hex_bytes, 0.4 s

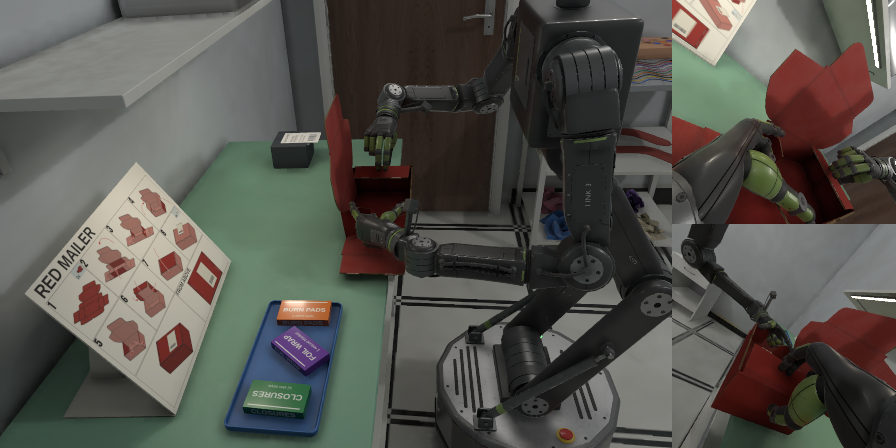R 78 616 1254, -14 88 -46, -23 -48 -84, 51, tips 15 14 124, 24 79 125, 7 80 126, -10 40 66, -22 39 60. L 42 625 1058, 13 8 99, 99 -2 -13, 77, tips 21 18 121, 23 -103 125, 6 -44 74, -10 -41 66, -21 -39 59. Base. Camera 1517, -4 53 85, 100 8 0

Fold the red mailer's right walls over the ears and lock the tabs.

82A81B898ACA8287C77978008008008008008007F18077F98008008008008008007FF7FF7FC8008008002F0800800800800800800800800800800800800800800800800800800
